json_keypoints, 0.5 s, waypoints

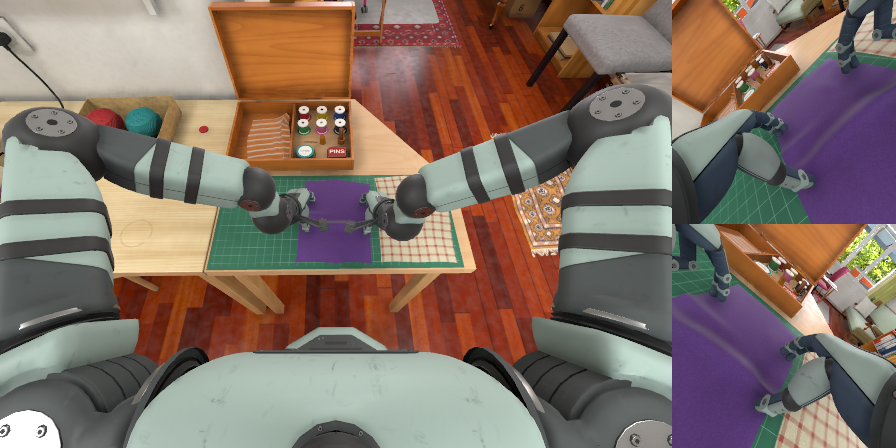R 450 -73 771, 3 21 -98, 100 -3 3, 67, tips 12 -1 104, 20 79 105, 5 79 105, -8 34 55. L 457 69 770, 1 -16 -99, -100 5 -1, 68, tips 13 1 105, 20 -79 105, 5 -79 106, -8 -34 56. Base. Head 0 62. Camera 119 0 1363, 47 0 -89, 0 -100 0
{"right": {"points": [446.4, -97.5, 887.9, 406.9, -71.2, 769.5, 493.9, -74.0, 771.8], "thumb": [12.1, -0.5, 104.3], "index": [20.4, 79.0, 105.0], "middle": [5.0, 79.4, 105.1], "ring": [-8.1, 33.6, 55.4]}, "left": {"points": [456.1, 87.9, 888.3, 413.0, 70.6, 769.3, 500.7, 66.6, 770.5], "thumb": [12.7, 1.0, 104.7], "index": [20.1, -79.5, 105.5], "middle": [5.4, -79.3, 105.5], "ring": [-8.2, -33.7, 55.8]}, "base": [0.0, 0.0, 0.000], "head": [-0.001, 1.084]}

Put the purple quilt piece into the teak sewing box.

{"right": {"points": [446.3, -97.8, 878.8, 406.6, -71.4, 760.3, 493.9, -74.2, 762.6], "thumb": [12.2, -0.4, 104.4], "index": [20.4, 79.2, 105.0], "middle": [5.0, 79.6, 105.1], "ring": [-8.1, 33.6, 55.5]}, "left": {"points": [456.2, 87.8, 879.8, 413.2, 70.4, 760.8, 501.0, 66.4, 762.1], "thumb": [12.8, 0.9, 104.8], "index": [20.0, -79.3, 105.4], "ring": [-8.3, -33.7, 55.9]}}
